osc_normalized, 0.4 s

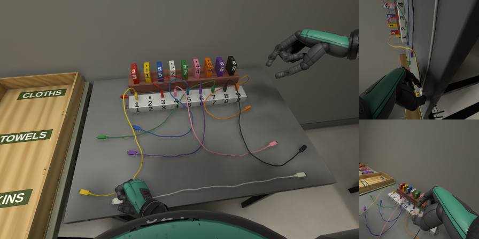R 419 -307 293, 3 58 -81, 91 32 27, 13, tips 15 27 124, 15 67 125, 6 44 74, -10 40 66, -21 39 60. L 216 142 13, -1 78 -62, -100 -1 0, 11, tips 15 -28 125, 15 -65 125, 6 -44 75, -10 -40 66, -22 -39 60. Base. Head -8 52. Camera 94 -11 575, 57 -9 -82, -14 -99 1

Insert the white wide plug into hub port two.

[0.000, 0.000, 0.000, 0.000, 0.000, 0.000, 0.74, 0.000, 0.000, 0.000, 0.000, 0.000, 0.000, 0.000, 0.000, 0.000, 0.000, 0.000, 0.000, 0.000, 0.000, 0.000, 0.000, -0.001, -0.021, 0.000, 0.000, 0.000, 0.81, 0.004, -0.019, 0.002, 0.002, 0.013, -0.001, 0.000, 0.000, 0.000, 0.000, 0.000, 0.000, 0.000, 0.000, 0.000, 0.000, 0.000, 0.000, 0.000, 0.000]
